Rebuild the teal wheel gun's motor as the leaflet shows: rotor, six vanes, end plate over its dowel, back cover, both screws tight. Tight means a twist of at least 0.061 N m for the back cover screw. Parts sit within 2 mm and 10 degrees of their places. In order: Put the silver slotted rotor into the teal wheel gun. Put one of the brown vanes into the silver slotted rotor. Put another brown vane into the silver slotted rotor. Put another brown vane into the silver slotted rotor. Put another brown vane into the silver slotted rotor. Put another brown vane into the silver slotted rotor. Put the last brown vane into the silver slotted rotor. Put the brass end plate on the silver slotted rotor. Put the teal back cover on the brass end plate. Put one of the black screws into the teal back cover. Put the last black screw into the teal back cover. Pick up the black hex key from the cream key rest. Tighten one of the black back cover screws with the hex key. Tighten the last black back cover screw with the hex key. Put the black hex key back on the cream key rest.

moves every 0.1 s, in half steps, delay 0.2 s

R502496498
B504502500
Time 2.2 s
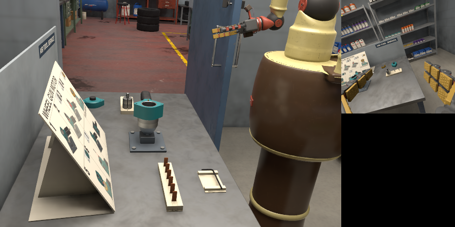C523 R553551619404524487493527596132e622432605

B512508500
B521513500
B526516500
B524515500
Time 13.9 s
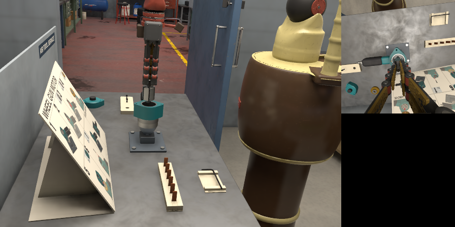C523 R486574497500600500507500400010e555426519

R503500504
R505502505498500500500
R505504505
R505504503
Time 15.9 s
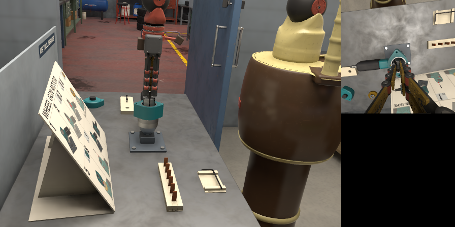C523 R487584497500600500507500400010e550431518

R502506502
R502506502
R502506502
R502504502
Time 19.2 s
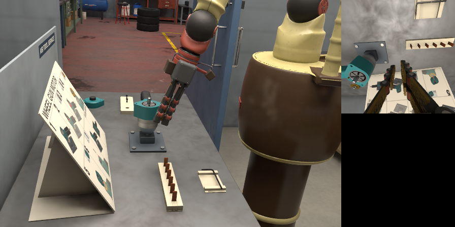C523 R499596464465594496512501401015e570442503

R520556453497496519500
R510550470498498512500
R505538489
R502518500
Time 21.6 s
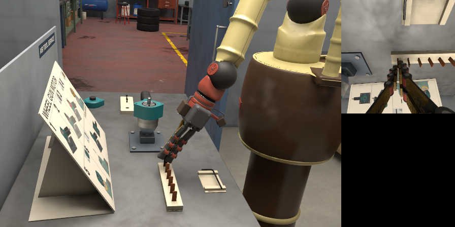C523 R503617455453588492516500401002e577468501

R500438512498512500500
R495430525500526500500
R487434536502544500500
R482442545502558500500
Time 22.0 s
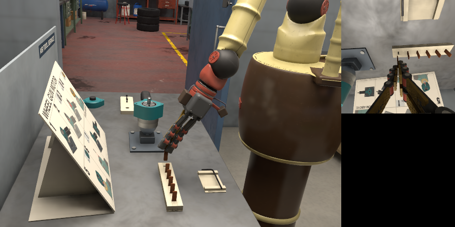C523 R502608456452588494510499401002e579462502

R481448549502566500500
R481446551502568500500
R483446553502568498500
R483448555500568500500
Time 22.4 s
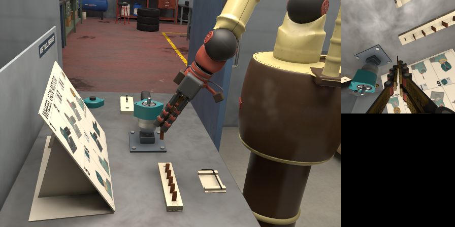C523 R498596465454588514468499405002e578453502

R482450555500568500500
R480454557502568500500
R478456558502568500500
R480458557502568500500
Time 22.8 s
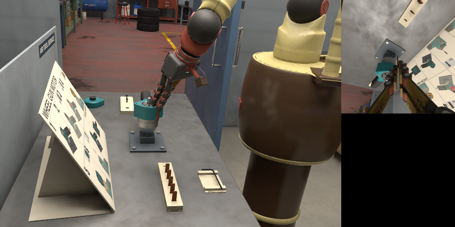C523 R493584478469588536423499437002e572449502

R480462557500564500500
R482470555500558500500
R487494540502538500500
R495516521502516500500
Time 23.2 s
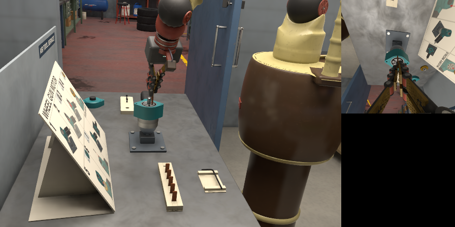C523 R488577490490588546402499479002e564449504

R501516508
hold
hold
hold
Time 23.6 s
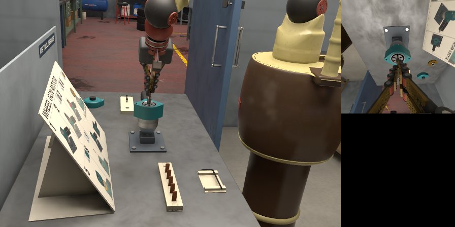C523 R487580492493588548401500486002e561451504

hold
hold
R500498502
hold
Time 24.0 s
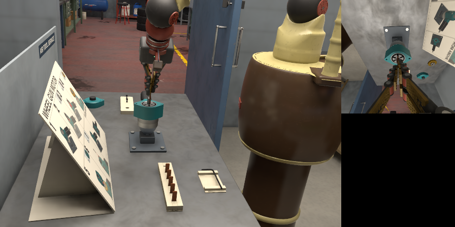C523 R487580492493588548401500486002e561451504

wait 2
R503498504
R501502506502500502500
R501506508
R503506508502500502500
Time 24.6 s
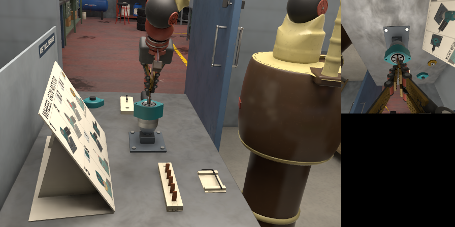C523 R487580492493588548401500486002e561451504

R503506506
R503508504500500502500
R502508502
R502508502
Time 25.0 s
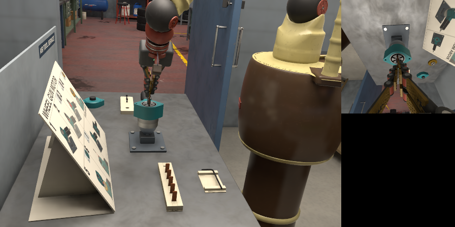C523 R487582493492587549401499486002e561453503

R502508502
R502508502
R502508502
R502508502
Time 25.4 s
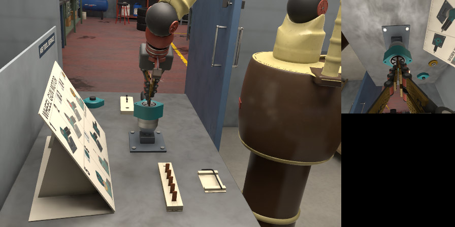C523 R487585494492587549401499486002e560454502

R502504502
R502500502
hold
hold
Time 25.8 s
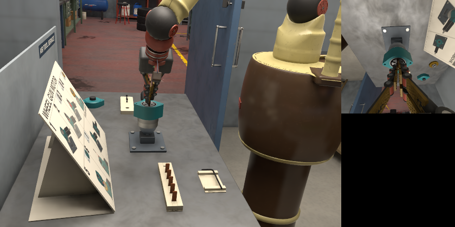C523 R487587493492587549401499486002e559455502

R502496502500500500514
R502496502500500500506
hold
hold
hold
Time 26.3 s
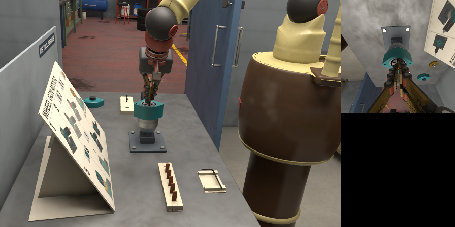C523 R487587493492587549401499486004e559455502

hold
R504488501500498500504
R506470497
R510472482500484500500
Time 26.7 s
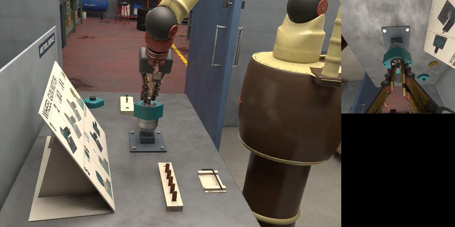C523 R487587493492587549401499486012e559455502

R518500457500458500500
R526528442500440500500
R527536434500434500500
R527538434500432498500
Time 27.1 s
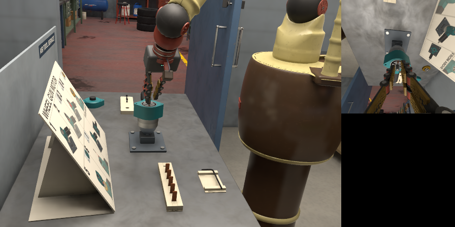C523 R489585487482587547406499465016e564452501

R525538434498430498500
R525538436498430500500
R527538436498432500500
R529538433498432498500
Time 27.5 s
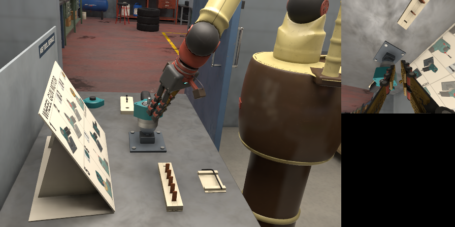C523 R494594472462587532435500424016e571453498

R529538431498430498500
R527540434498432498500
R526540438498434498500
R521538449498444500500
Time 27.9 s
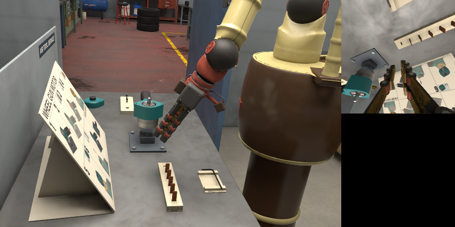C523 R500603458453587510481501402016e576456496

R516540468498464500500e491534491
R510538482498482500500e483530480
R505536491e481526476
R501526496
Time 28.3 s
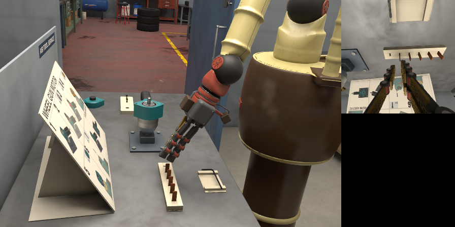C523 R504614448453588493515501401016e575464495

hold
hold
hold
hold
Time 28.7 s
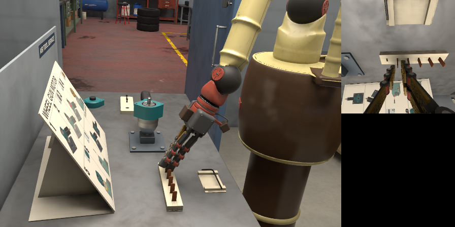C523 R504617447453588492516500401016e574466493

R502498502
hold
R502498502
R503498504500502500484
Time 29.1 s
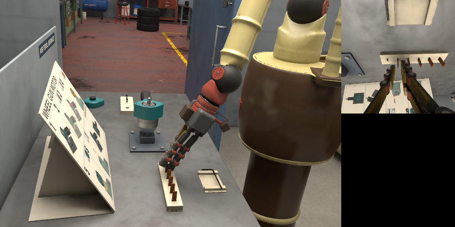C523 R504618447453588492516500401016e574466493

hold
hold
hold
hold
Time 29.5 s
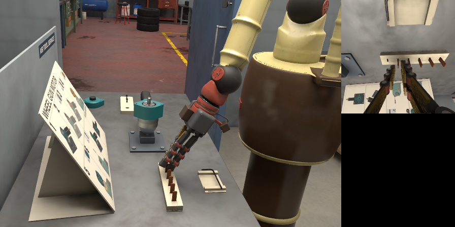C523 R504618447453588493515500401016e574467493

hold
R502494502
R504478501
R503458504
